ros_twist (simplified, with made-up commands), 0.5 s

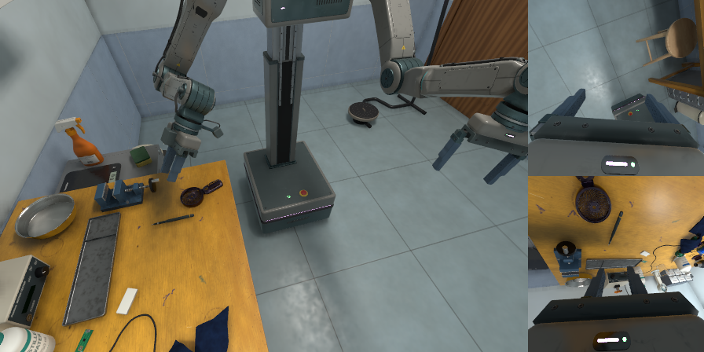R 478 -506 156, 37 -56 -74, 90 40 16, 40. L 716 161 207, 8 -25 -97, -45 -88 19, 110. Camera 967 -362 625, -65 15 -75, 26 97 -3

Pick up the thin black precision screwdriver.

right_twist: {linear: {x: 0.057, y: 0.001, z: -0.085}, angular: {x: 0.35, y: 0.28, z: -0.49}}
right_gripper: {position: 0.040}
left_twist: {linear: {x: -0.017, y: -0.106, z: 0.001}, angular: {x: -0.32, y: -0.18, z: -0.60}}
left_gripper: {position: 0.110}
